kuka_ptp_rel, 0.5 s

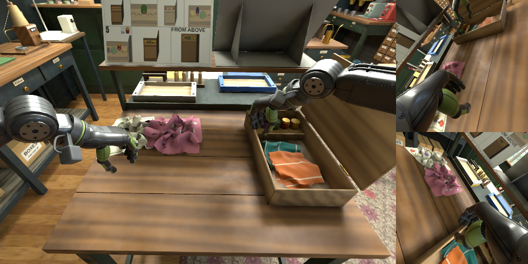R joints 115 49 -114 96 97 -48 15, 553 -185 179, -2 -2 -100, 85 52 -3, 24, tips 15 27 124, 21 66 125, 4 66 126, -12 67 122, -27 68 110. L joints 120 67 -118 122 93 -47 10, 430 213 155, 2 1 -100, -70 71 -1, 36, tips 15 -21 125, 21 -72 125, 4 -72 125, -13 -73 122, -27 -75 109. Torso joints 356. Base. Head 0 40. Camera 108 14 538, 76 -1 -65, 0 -100 1

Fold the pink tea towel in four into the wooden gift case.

R: PTP_REL {A1 -1.54, A2 -3.82, A3 1.83, A4 1.78, A5 0.28, A6 2.51, A7 -1.25}
L: PTP_REL {A1 0.00, A2 -0.06, A3 0.00, A4 0.04, A5 -0.08, A6 0.01, A7 0.12}
L: GRIP(36.2)
